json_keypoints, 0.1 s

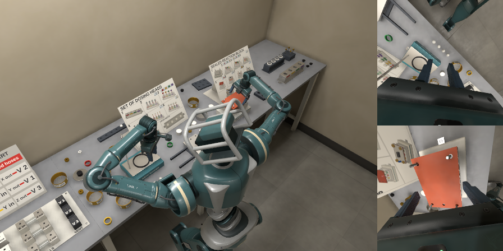R 491 -566 969, 29 4 -96, -95 -12 -29, 107. L 304 179 1091, 0 -1 -100, -60 80 -1, 37. Base. Camera -445 514 2094, 57 -42 -71, -59 -81 0
{"right": {"points": [456.4, -570.8, 1083.5, 551.0, -558.3, 987.1, 430.9, -573.1, 950.2]}, "left": {"points": [303.2, 179.9, 1211.1, 286.5, 202.1, 1090.9, 320.8, 156.3, 1091.3]}, "base": [0.0, 0.0, 0.000]}

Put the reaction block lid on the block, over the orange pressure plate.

{"right": {"points": [453.6, -556.1, 1097.9, 527.1, -540.9, 994.8, 445.5, -556.8, 970.6]}, "base": [-0.1, -0.2, 0.000]}
